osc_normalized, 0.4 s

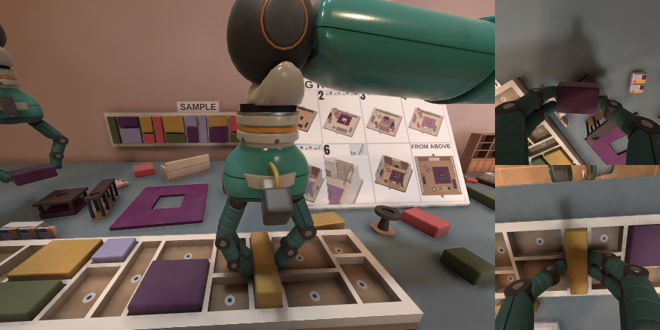R 364 -60 44, -1 -1 -100, 10 99 -1, 26, tips 0 -22 145, 12 21 146, -12 22 147. L 589 367 105, 1 0 -100, 79 -61 1, 52, tips 0 35 145, 12 -34 147, -12 -34 146. Base. Camera 197 -14 228, 93 -14 -33, -15 -99 0

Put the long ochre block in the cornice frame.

[0.004, 0.000, 0.083, 0.010, -0.026, -0.001, 0.50, 0.000, -0.011, 0.001, 0.000, 0.007, 0.001, 0.000, 0.009, 0.000, 0.000, 0.000, 0.000, 0.000, 0.000, 0.000, 0.41, 0.000, 0.000, 0.000, 0.000, 0.000, 0.000, 0.000, 0.000, 0.000, 0.000, 0.000, 0.000]
